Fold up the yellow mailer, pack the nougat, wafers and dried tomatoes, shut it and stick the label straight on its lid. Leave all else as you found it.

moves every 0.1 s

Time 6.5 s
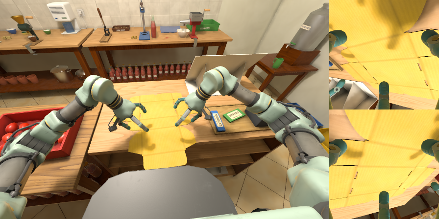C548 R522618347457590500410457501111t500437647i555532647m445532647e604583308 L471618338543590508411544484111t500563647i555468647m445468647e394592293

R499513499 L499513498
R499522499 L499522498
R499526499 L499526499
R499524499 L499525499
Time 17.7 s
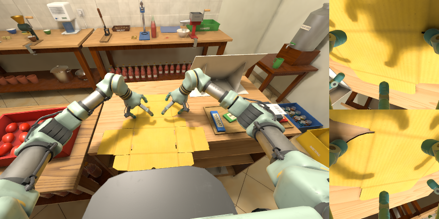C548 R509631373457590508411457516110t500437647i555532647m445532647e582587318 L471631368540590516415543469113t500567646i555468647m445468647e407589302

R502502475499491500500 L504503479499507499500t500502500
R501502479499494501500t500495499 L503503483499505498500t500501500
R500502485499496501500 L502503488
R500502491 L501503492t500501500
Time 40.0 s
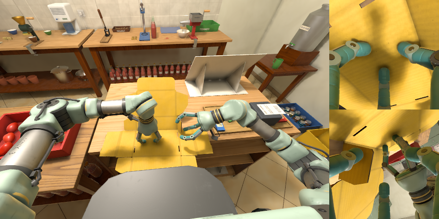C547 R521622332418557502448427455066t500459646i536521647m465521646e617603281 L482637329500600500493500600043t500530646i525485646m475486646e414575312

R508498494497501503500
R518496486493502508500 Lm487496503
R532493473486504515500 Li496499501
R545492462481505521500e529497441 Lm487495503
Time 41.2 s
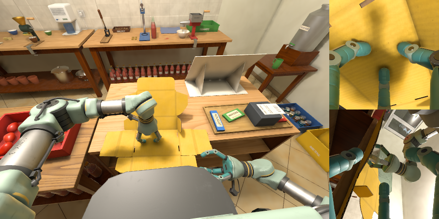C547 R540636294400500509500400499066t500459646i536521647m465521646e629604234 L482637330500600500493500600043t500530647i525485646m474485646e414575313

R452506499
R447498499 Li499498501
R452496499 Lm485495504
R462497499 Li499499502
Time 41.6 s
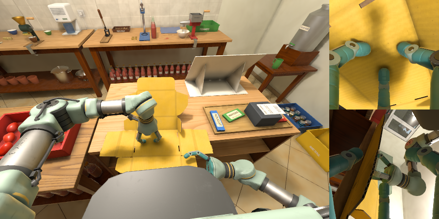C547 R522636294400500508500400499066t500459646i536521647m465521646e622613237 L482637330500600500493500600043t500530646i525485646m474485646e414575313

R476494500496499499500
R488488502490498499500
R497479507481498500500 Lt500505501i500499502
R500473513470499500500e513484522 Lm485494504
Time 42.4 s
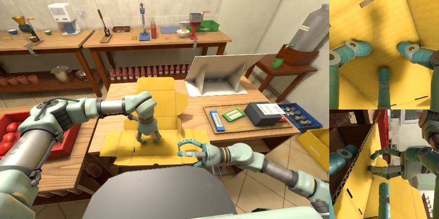C547 R517623304401510508497421562071t500452647i536521647m465521646e627605254 L482637330500600500493500600043t500530646i525485646m474485646e414575313

R495484536481503485500t500510499e506465553
R492487538497499481500t500511499e499468555
R491490537510495479500t500510499e493473553 Li502498503m484493505
R492496531517493481500t500510499
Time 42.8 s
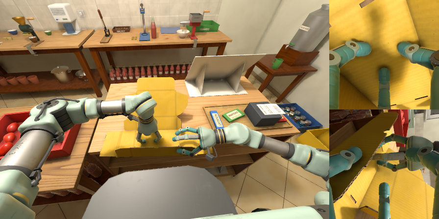C547 R514619317406533505478426564067t500458647i536521647m465521646e628593273 L482637330500600500493500600043t500530647i525485646m474485646e414575313

R494500522515494486500
R499501508506498495500 Lm483493504
R503500495495503505500
R507502482484508514500t500503499
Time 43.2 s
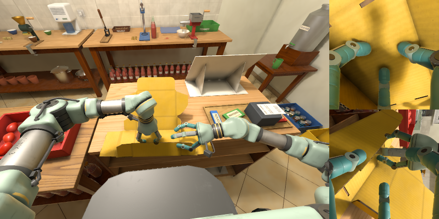C547 R514619318407536505475425561063t500464646i536521647m465521646e627590278 L482637329500600500493500600043t500530647i525485647m474485647e414575312

R510505474481509518500t500501499 Li503497503m483492504
R513508470488507519500t500498500
R515510472499504517500t500497500 Li504497502
R513508478506502513500t500497500
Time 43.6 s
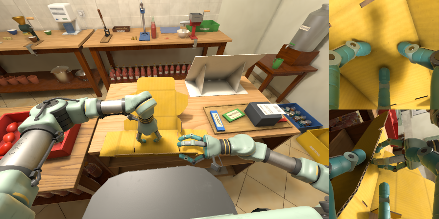C547 R519621308402515509496430571064t500462646i536521647m465521646e630597262 L482637330500600500493500600043t500530647i525485646m475485647e414575313

R510505486508501508500t500497500 Lm482492503
R505502493506500504500t500497501
hold
Li504497503
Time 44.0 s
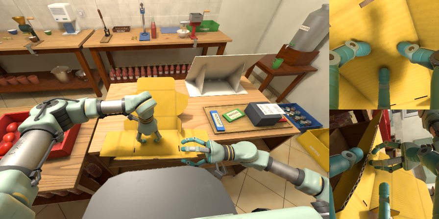C547 R521622305401509511500425566066t500459647i536521647m465521646e630601254 L482637330500600500493500600044t500530647i525485646m474485646e414575313

hold
Li505498503
R501500500502499499500
R505503500507497494500 Lm483492504
R512507501513494487500
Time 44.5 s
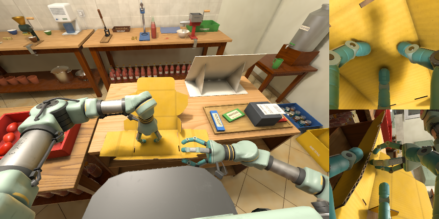C547 R522623305401513509495422562066t500459647i536521647m465521646e630600254 L482637330500600500493500600044t500530647i525485646m473485646e414575313

R519511501522489480500 Lt500505501
R522509505527486477500 Li506497503
R514498517525484482500
R500486528520485490500
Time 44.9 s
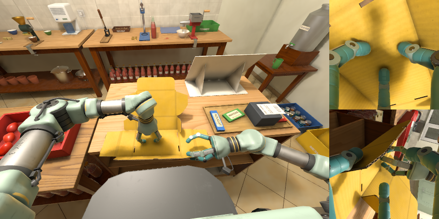C547 R528625308406535499467412533067t500458647i536521647m465521646e634590261 L482637330500600500493500600044t500531646i526485646m474485646e414575313

R482480530516485496500
R468481523514486499500 Lt500504501i506497503
R458486508513487500500
R455493494512487501500t500502499
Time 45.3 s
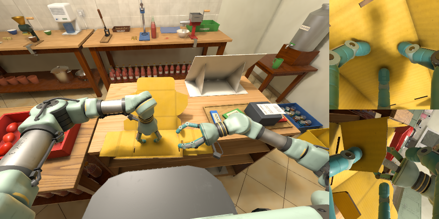C547 R517620315408538489461408510067t500457647i536521647m465521646e626595275 L482637329500600500493500600045t500530646i526485646m474485646e414575312

R459502481512488502500 Lt500503501
R467509476510490502500t500502499
R478511478507493502500 Lt500503502
R489508486504496501500t500501500
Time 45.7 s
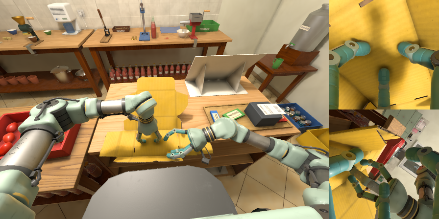C547 R506622307409537483463407494066t500460646i536521647m465521646e619601280 L482637329500600500493500600044t500530646i526485646m474484646e414575312

R499501498500499500500 Li507498504
R508494509497503499500t500500501 Lm482493504
R518489519494506499500t500499501
R527488523492509499500 Lt500503501m483493504
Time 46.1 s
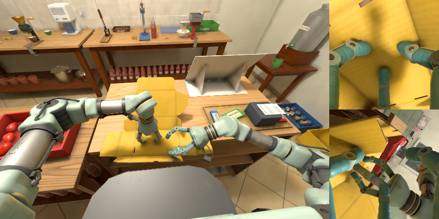C547 R509620311409538485462407499066t500460647i536521647m465521646e620600280 L482637329500600500493500600045t500530647i526485647m473484647e414575312

R534491521491509499500 Li507498503
R536496515492509499500t500499500
R531499509494506499500
R522500505496504500500
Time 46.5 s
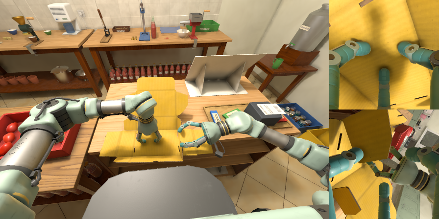C547 R522619316408538491461408512066t500459647i536521647m465521646e627594275 L482637329500600500493500600045t500530647i526485647m473485647e414575312

R511500502498502500500 Lt500502501
Li508498503m484494504
hold
Lt500502500
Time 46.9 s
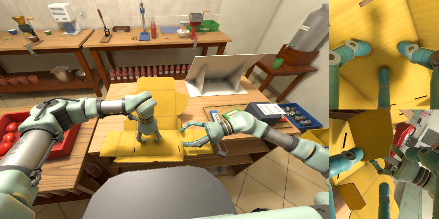C547 R523619316408537491462409513066t500459647i536521647m465521646e628592273 L482637329500600500493500600045t500530647i526485647m473485647e414575312

hold
R504499500501500500500
R515498500504502503500 Lm484494504
R528499498507504506500
R539502494510507509500
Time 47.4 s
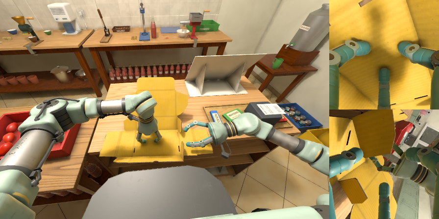C547 R528619316406535495465407510066t500459647i536521647m465521646e632590268 L482637329500600499493501600045t500531646i526485647m474485647e414575312

R546506489511508511500 Lt500501501
R543513481510509513500e518483455
R536521473507509514500e512490458 Li507497503
R529529465504509515500
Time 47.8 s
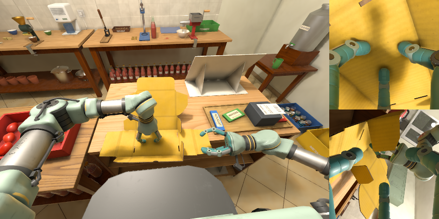C547 R544623310402520509480402501066t500459647i536521647m465521646e638584252 L482637330500600500493500600045t500531647i526485647m474485647e414575313

R529534459503509517500
R528539457502509517500 Lt500500501
R523545464502507514500
R515550476502505510500
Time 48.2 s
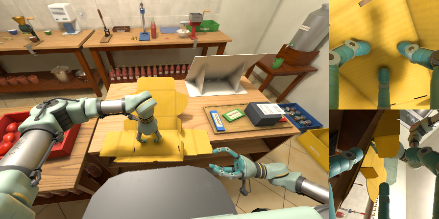C547 R554636296402499520501400500066t500459647i536521647m465521646e636592236 L482637330500600500493500600045t500530647i526485647m474484647e414575313

R505551492 Lt500501500
R498545508
R492527527
R490510537
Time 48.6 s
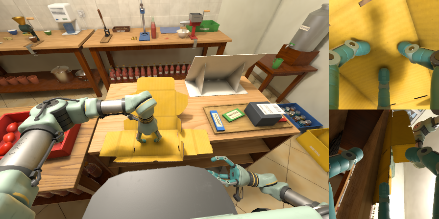C547 R555653297403494522506400498066t500459647i536521647m465521646e627607236 L482637330500600500493500600045t500531647i526485647m474485647e414575313

R491500537 Lt500500499m484494503
R493496527 Lt500499500
R496488514499499499500 Lt500500501m484495503
R498477504499497499500 Lt500500501
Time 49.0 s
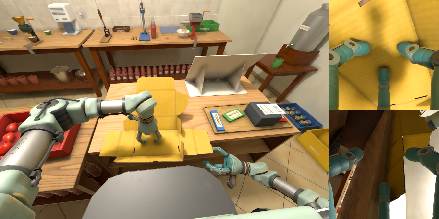C547 R553651308403495522505400499066t500459647i536521647m465521646e625610243 L482637330500600500493501600045t500530646i527484646m474484646e414575312

R498462500499494498500
R494451499500490496500
R486443500500487492500
R476442501500484488500
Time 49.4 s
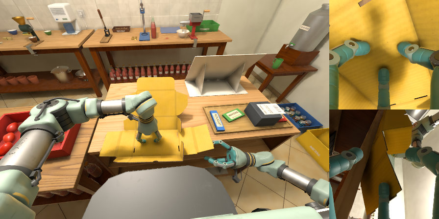C547 R551636308401500511500400500066t500459647i536521647m464520646e632598247 L482637330500600500493500600045t500530647i527485646m474484646e414575313

R465444502500482483500m500501501
R456450501500483479500
R448460500501486476500 Lm484496504
R444471500502491476500 Li506498503
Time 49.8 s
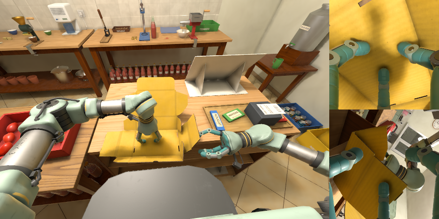C547 R536618307404525490476403497066t500459647i536521647m464520647e635586261 L482637330500600500493500600045t500530647i527484646m474484646e414575312

R442482500502496479500m500501500e479508548
R447490500502499483500
R459497500502501489500m500502500
R473501500
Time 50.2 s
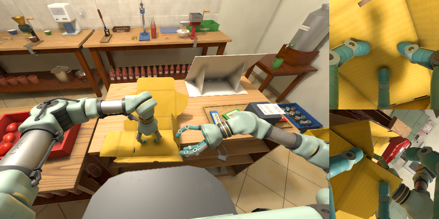C547 R517614307412546487455411493066t500459647i536521647m465520647e628589277 L482637329500600500493500600045t500530647i527484646m474484647e414575312

R487502500m499502500 Li506499503
Lm484497504
hold
hold
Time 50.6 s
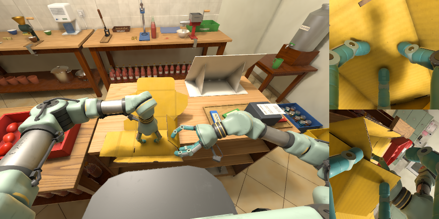C547 R514615307413547488453412493066t500459647i536521647m465521646e626591280 L482637329500600500493500600045t500530647i527485646m474484647e414575312

R512500501499500504500t500506500i495497500m504497500 Lt500507500i512495503m478493503
R527501501498500508500t500503500i499499500m501499500 Lt500514499i518492502m472490501
R547505500497500513500t500510498i488493497m512492497 Lt500515500i520490502m470488501
R560508500498502518500t500521493i474485489m526484489 Lt500513500i521490502m469488500
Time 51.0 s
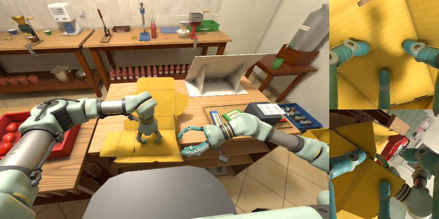C547 R523615307409539487461408495057t500464646i532518646m469519646e631588271 L482638329501600500493500600056t500540646i528484645m469483646e414576312

R566511501499506519500t500532486i462478478m538478478 Lt500509500i522489502m472489500
R564511504501509516500t500529486i467481479m533481479 L498514496t500506500i523489502m475490500
R555491510505507501500t500487507i516509510m484509510 L497508496i515492503m486493501
R543465516509503484500t500480510i520514513m480513513 L496500495t500491500i495502500m514506500
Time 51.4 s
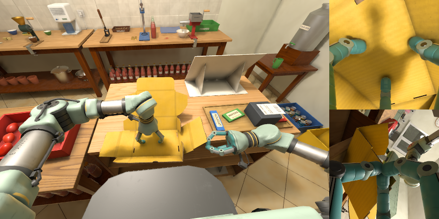C548 R546618309403523495478403497001t500488639i507502636m494502636e638579256 L482638330501600500493500600075t500547646i533482645m453477646e413576312

R518451516510498472500m480513511 L495490495500498501500t500477496i478512493m535517492
R495454512510496468500i509506503 L495480494500496500500t500466490i463520482m550524481
R480461509510495469500 L496471495501495500500t500505501i509494502m498497501
R475469510509495470500e480527550 L496468494501492499500t500517505m481488507
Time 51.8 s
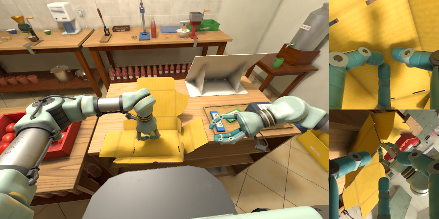C548 R549602313418557496444419483043t500471647i525515646m474514647e641566260 L481632327501600499489501599014t500522641i509495637m489494637e412572311

R471478511508495472500e469530567 L493466493500488499500
R467484513507495472500 L491466492499485498500
R463487512507495472500 L487466492499484497500
R453496513506493468500 L472467491498480487500t500499499
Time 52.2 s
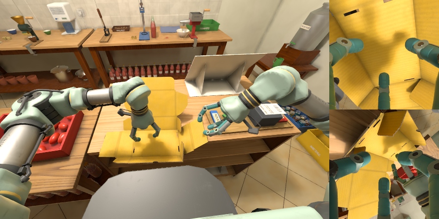C548 R538596318443582498421445472044t500470646i526515647m474515647e627573287 L478619325503600499472501596066t500541647i535480646m465480647e408567311

R442508515506491464500 L453468491496476476500t500500499
R433519517506489462500 L434479494492474464500
R431526517505489464500 L425493498490476459500t500501500
R438536515504489474500 L430517507490482461500
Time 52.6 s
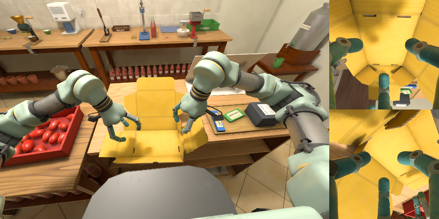C548 R517603324486599499410487459044t500470646i526515647m474515647e592563320 L460611323541591497449526582066t500541646i535479646m464479647e380577286

R447545513502490485500 L443538515491488468500
R463553510501492494500 L461546519493494477500
R477557507500494499500 L475541517494497484500
R489555504 L487525510497499491500
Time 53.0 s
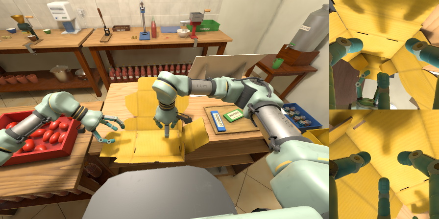C548 R502621329501600500414501449044t500470646i526515647m474515647e572568326 L444625329570572494454551573066t500541646i535479646m464479647e373588269

R495550500 L495512503
R498539498
R500528498 L500499498
R501518499
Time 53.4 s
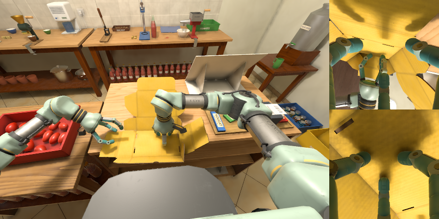C548 R500637329500600499414500448044t500470646i526515647m474515647e570578324 L442628330572569494455553572066t500541646i535479646m464479647e372589268

R501513499501500500500
R502513499
Rt500499501i501501501
Rt500504499i495498499m505498499
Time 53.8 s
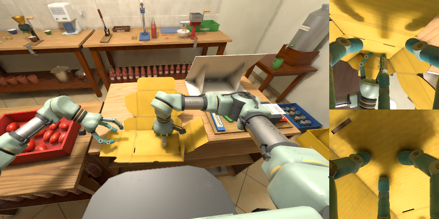C547 R500637331500600501414500448043t500470646i526515645m475514646e570579325 L442628331572569494455553572066t500541646i535479646m464479647e372590270

Rt500509497i488494496m512494496
Rt500515495i481490493m519490492
Rt500515495i481490492m520488491
Rt500494503i509505504m490505504
